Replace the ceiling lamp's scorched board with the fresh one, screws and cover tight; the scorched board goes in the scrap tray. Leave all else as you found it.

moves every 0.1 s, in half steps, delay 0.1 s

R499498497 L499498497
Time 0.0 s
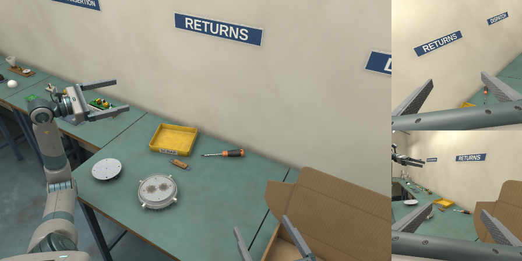C539 R542673361477507597597500524128e558748266 L433640473587507549546528415128e371719428

R499494497 L499492497
R499482497e499484502 L499482497e500486500
R500466496e498468499 L500464496e501468498
R500448496e500450500 L500448496e502452501
R500434496e504440505 L499434495e498438503
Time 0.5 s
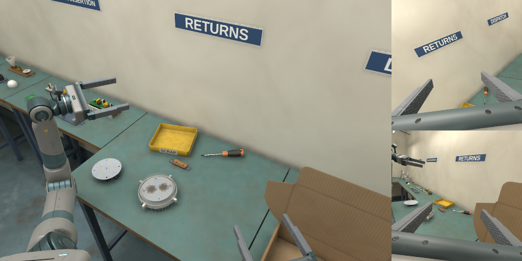C539 R542672361477507597597500524128e558745266 L434639473587507549546527415128e371716428

R499432497e506438506 L500432496e496436502
R499434497e504438505 L499434497e496438502
R499442497e500444500 L499440497e500444500
R499444497e498446499 L499442497e503446499
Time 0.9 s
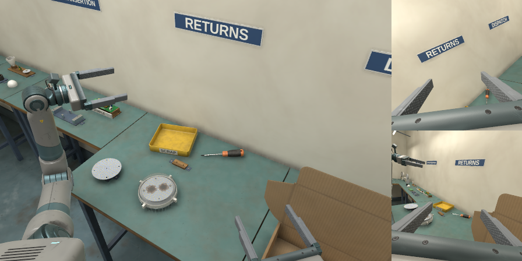C539 R542662361477507597597500524128e559735267 L434629473587507549546527415128e370706428

R499444497e498446499 L500442496e503446499
R499442497e497446501 L500440496e500446500
R500446496e496448500 L499444497e501448498
R500454496e491456495 L498454496e506458497
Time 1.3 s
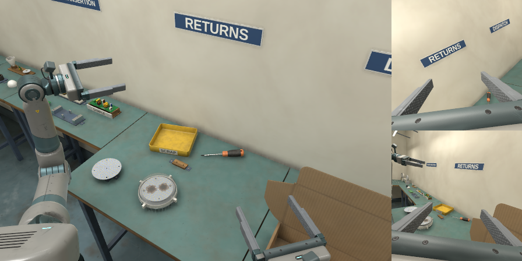C539 R542651361477507597597500524128e559726267 L434618473587507549546527415128e370696428

R499472497e491472495 L498470496
R499486497
hold
hold
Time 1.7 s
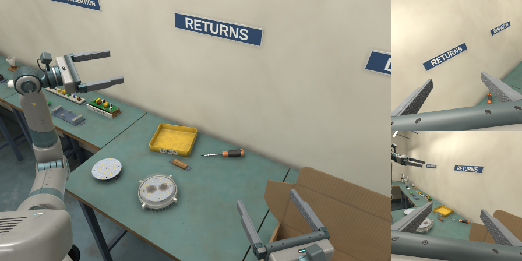C539 R542646361477507597597500524128e558720266 L433612473587507549546527415128e371691428

hold
hold
R502498501497502480460 L500496496
R505502507493506455460
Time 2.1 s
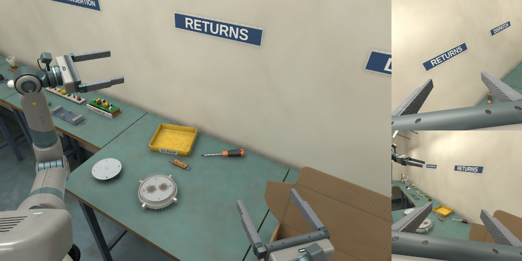C539 R542645361477507597597500524128e558720266 L433612473587507549546527415128e371691428

R505504515488508424460
R508508518485506402472
R509508517483502389500
R511508513484498383500
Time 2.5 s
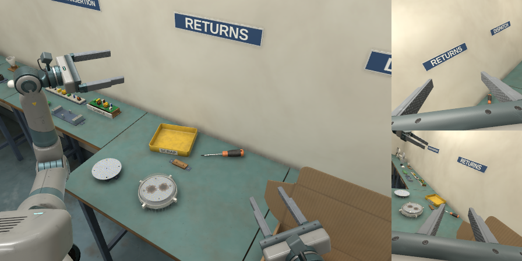C539 R543646363485520597592467521060e566710265 L434612473587507549546527415128e371691428

R510506510482492382500
R511506509480488381500e550400496
R509506505479482384500e544402495
R508508502476476385500e539404492
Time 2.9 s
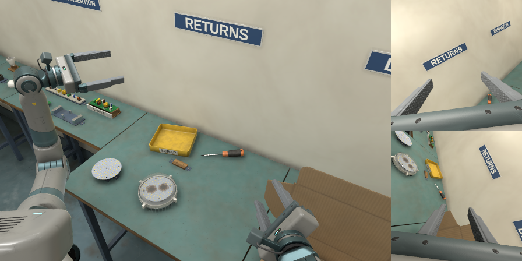C539 R545648366501534594551419529060e576693264 L434612473587507549546527415128e371691428

R507510499473472386500
R508510498472468387500
R507512492468462390500
R506512490465458392500
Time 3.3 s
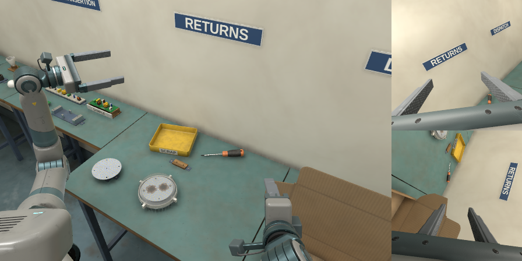C539 R546650367514543589486411544060e583677262 L434612473587507549546527415128e371691428

R504514484463454396500
R503514479459452398500
R501518473457448402500
R501518466453444404500
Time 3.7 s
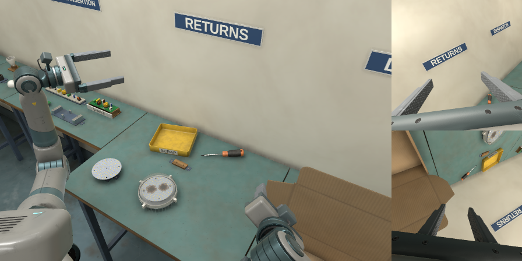C539 R547652365521550584429448548060e586661259 L434612473587507549546527415128e371691428

R499522458449440409500
R497524448444436413500e502420480
R494528434437434420500
R492532417432432429500
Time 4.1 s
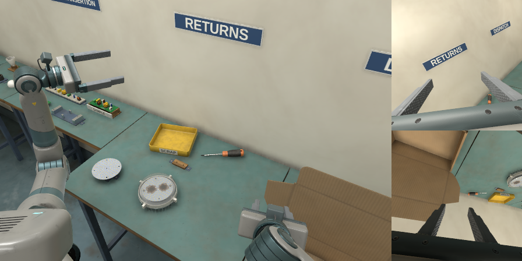C539 R547656359524561575404506526060e588647254 L434612473587507549546527415128e371691428

R486538391423432442500
R482542366414440460500
R479542343410468492500e487418486
R479540331411504518500e486418480
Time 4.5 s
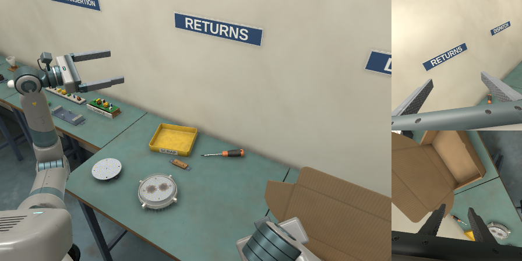C539 R545662344524580555412542478060e587634251 L434612473587507549546527415128e371691428

R480532341423544539500e488436477
R483522359438576545500e492456470
R488516383453598542500e491458456
R494512402461610536500e493468448
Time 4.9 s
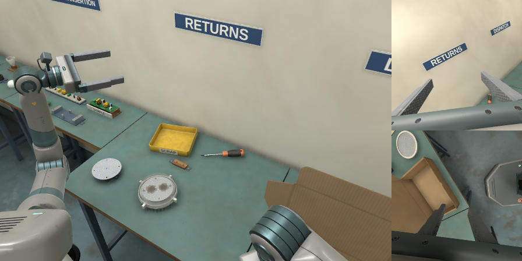C539 R543668321516597516406520472060e585622246 L433612473587507549546527415128e371691428

R499510412465616526500e493476448
R504508420467616518500e496490447
R510508425468616512500e495494440
R515508430471616506500e495498433
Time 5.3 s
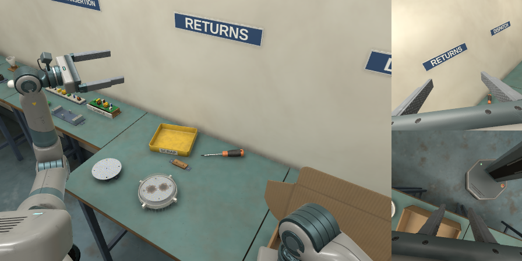C539 R542671303495599487408500539060e584618237 L434612473587507549546527415128e371691428

R519508435475618504500e492502422
R523510439477620503500e489508413
R524510445484620504500e486516400
R529512450488620505500e480522390
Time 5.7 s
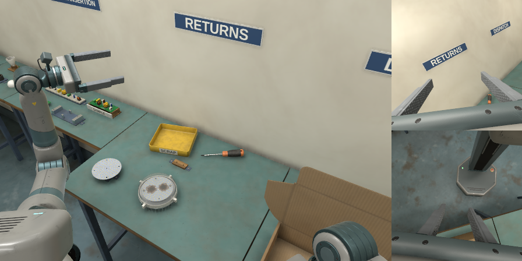C539 R545672292480596481452507588060e583618224 L434612473587507549546527415128e371691428

R531512453494620506500e472530376
R537514455499620506500e465544367
R544516456507620508500
R550516457515618511500
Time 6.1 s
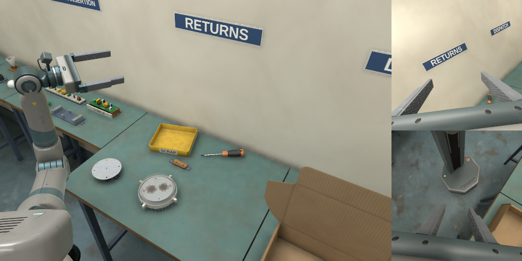C539 R550675285467594495519512597060e578623204 L434612473587507549546527415128e371691428

R557518457524616514500
R561518457535610515500
R560514463539594513500
R553510468539572508500
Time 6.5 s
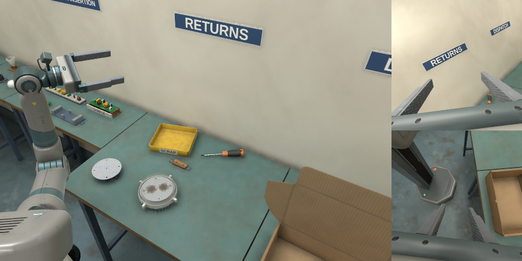C539 R559678278468590529575506565060e566636177 L434612473587507549546527415128e371691428

R534506480528544504500
hold
R505500499
hold
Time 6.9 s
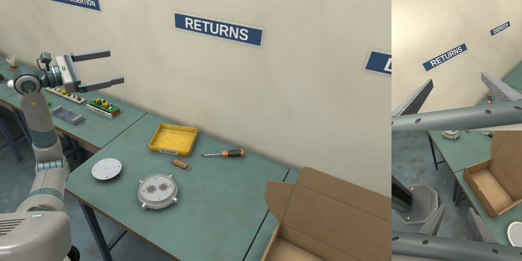C539 R566679274478582553592500538060e553646161 L434612472587507549546528415128e371691428

hold
hold
hold
hold
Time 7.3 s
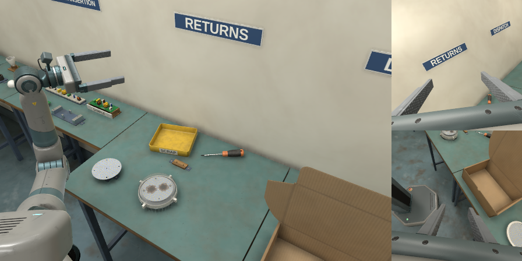C539 R566679274478582554593500538060e553646161 L434612473587507549546527415128e371691428

R498498496
hold
hold
R497498498
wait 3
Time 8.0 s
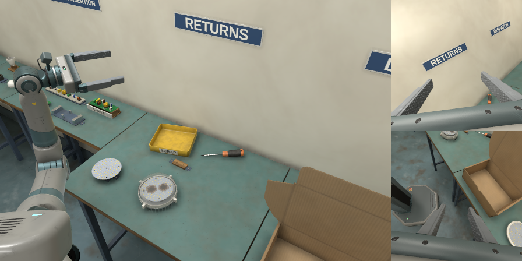C539 R566679274478582553593500538060e552646161 L434612472587507549546528415128e371691428

B501503503
B505513514
B509526528
B513539541
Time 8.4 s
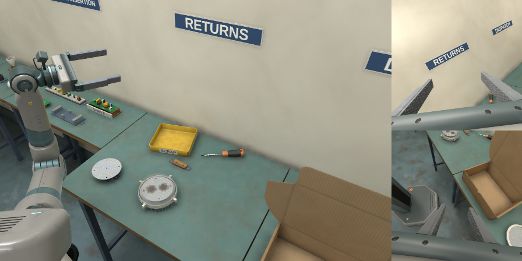C539 R566679280477581554592500540060e554646165 L428611474585507552548528417128e368691429

B516549551
B518556558
B519558560
B518556558
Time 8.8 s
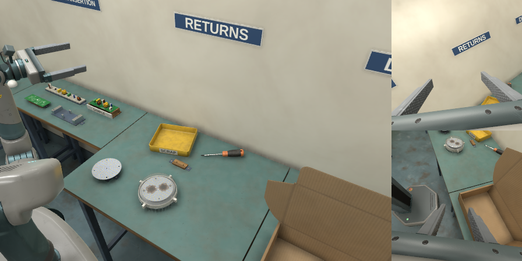C539 R555679324469582548584500554060e562646204 L388613495576507565561527425128e339691437

B516550553
B513541544
B510529532
B505515518
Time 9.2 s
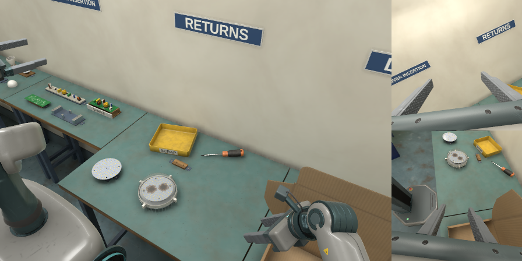C539 R538679362462582543575500566060e563646247 L348613506566507575571527435128e307691443

hold
hold
hold
hold
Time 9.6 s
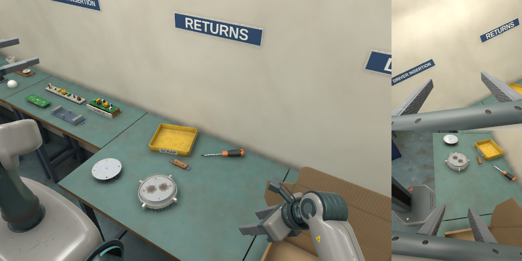C539 R537679365461582543574500567060e563646254 L345611505564507576572528437128e301690442

hold
hold
hold
hold
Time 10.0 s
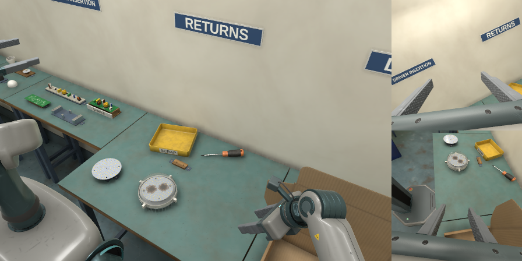C539 R537679366461582543574500568060e563646255 L344612506564507576572527436128e301691442

hold
hold
hold
L527508501491502495460
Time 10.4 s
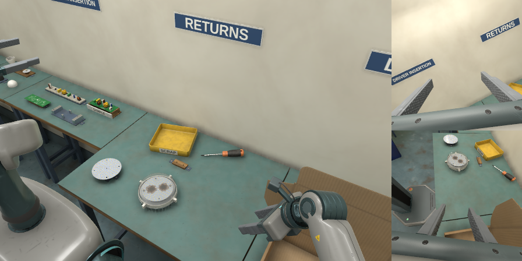C539 R537679366461582543574500567060e563646255 L344612506564507576572528436128e301691442

L560518504482506492460
L602532507468510487460
L630544507458510485460
L648554504451510486460
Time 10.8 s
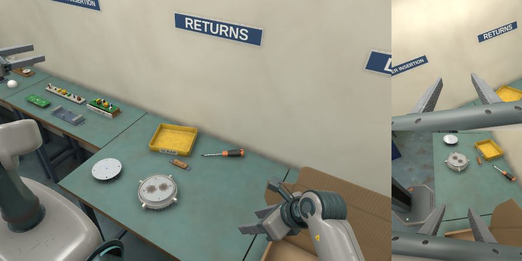C539 R537679366461582543574500567060e563646255 L355616507567513573571516431061e301690443

L652560499447508488500
L652564492446508490500e502452524
L650570487447504493500e510450531
L647574480449502496500e520452537
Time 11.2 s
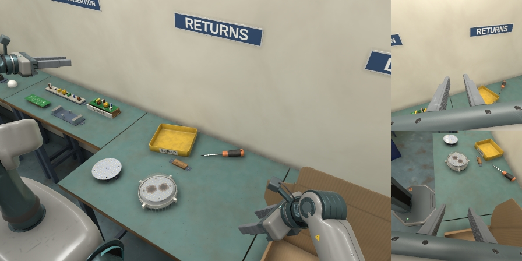C539 R537679366461582543574500567060e563646255 L380626508572529563568490428036e300684446

L645578476452500500500e538458547
L642582473459500507500e564470557
L640584472467498513500e590482568
L638586473479498525500e614488574
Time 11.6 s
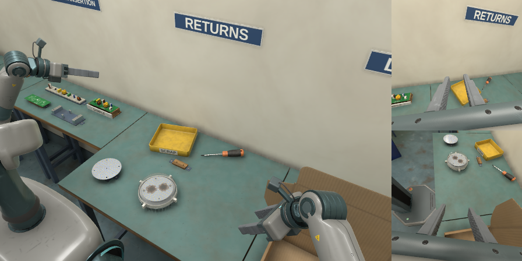C539 R537679366461582543574500567060e563646255 L404639505571546554569472433036e306677453

L635586473493500537500e636488577
L631586471509504549500
L627586471525512560500
L620584472542522572500
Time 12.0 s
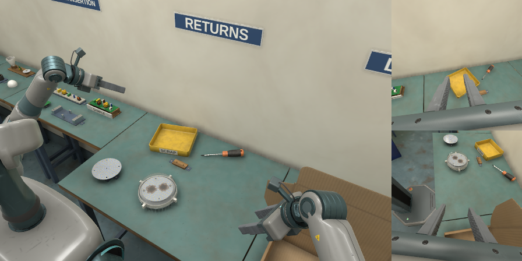C539 R537679366461582543574500567060e563646255 L427655501559562552574485434036e326675465

L613582472554534579500
L604576472561546583500
L592570472563554584500
L580564472563560584500
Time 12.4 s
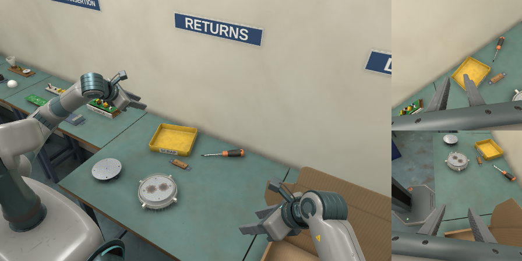C539 R537679365461582543574500567060e563646254 L446668496540567562554538425036e349671473

L571560472559566582500
L564558472557572578500
L560556472552576578500
L556556470549580576500
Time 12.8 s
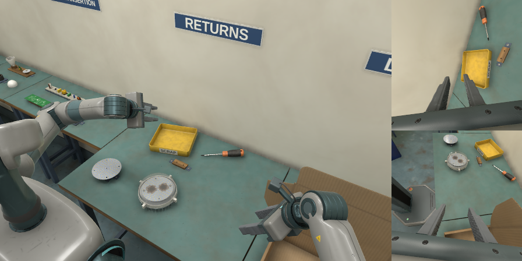C539 R537679365461582543574500567060e563646254 L459679492535561571498576435036e361667475

L553554468546582577500
L549556466543586575500
L544558463538588575500
L538560462532590573500
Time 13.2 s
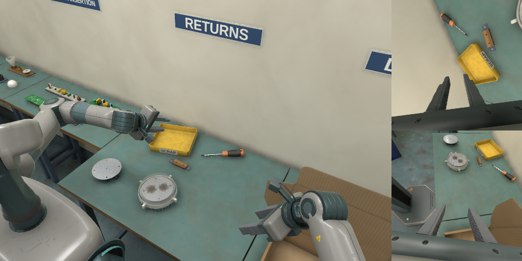C539 R537679365461582543574500567060e563646254 L468688487542559569440575472036e364663476

L534564457526590575500
L528568454520592574500
L523572448513594574500
L513580441499594575500
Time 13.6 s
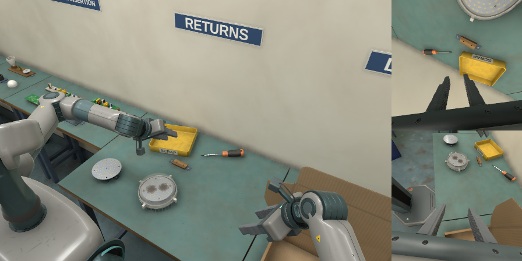C539 R537679365461582543574500567060e563646254 L474699480546569555412542521036e365657477

L503586435481586577500
L489590430458564577500
L479586424442540577500
L475570431442510566500
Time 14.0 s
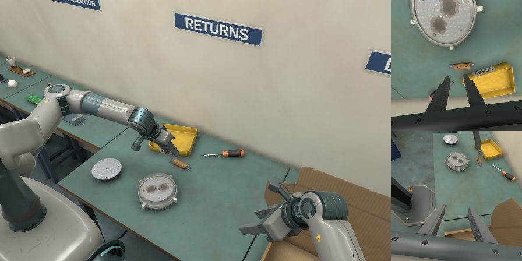C539 R537679365461582543574500567060e563646254 L475714470529592527419509558036e372649477

L477552443450488552500
L482530462470484533500
L490512481484488516500
L493502492
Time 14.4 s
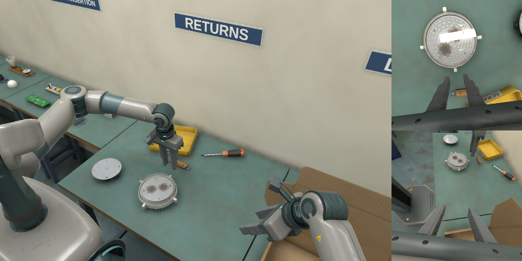C539 R537679365461582543574500567060e563646254 L472723461501600501416501554036e386650476

L496500500499498502500
hold
hold
L498498499
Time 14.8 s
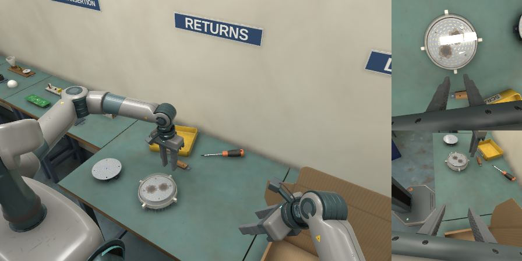C539 R537679365461582543574500567060e563646254 L472723461500600500415500553036e388650475

hold
hold
hold
L494496499
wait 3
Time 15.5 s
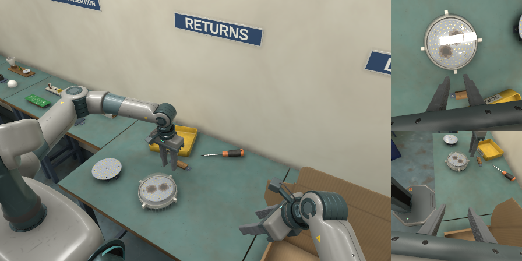C539 R537679365461582543574500567060e563646254 L471723461500600500415500553036e387650475

hold
L500518500
L501538498
L503558499
L503564499
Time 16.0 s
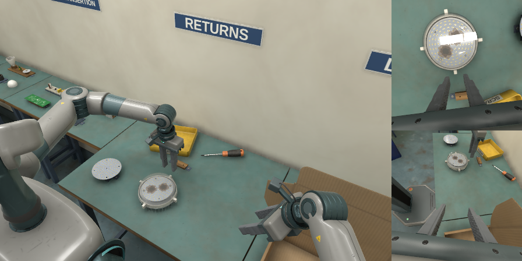C539 R537679365461582543574500567060e563646254 L471725461500600500415500553036e388651475

L501560498
L498548496
L497530498
hold
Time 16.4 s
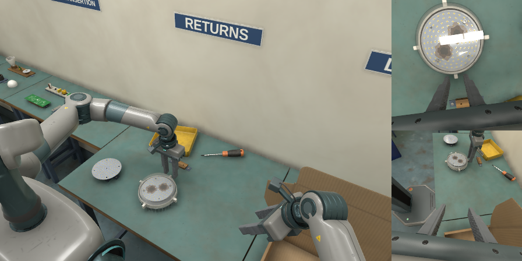C539 R537679365461582543574500567060e563646254 L472735460500600500415500553036e389657475

L497504498
hold
hold
hold
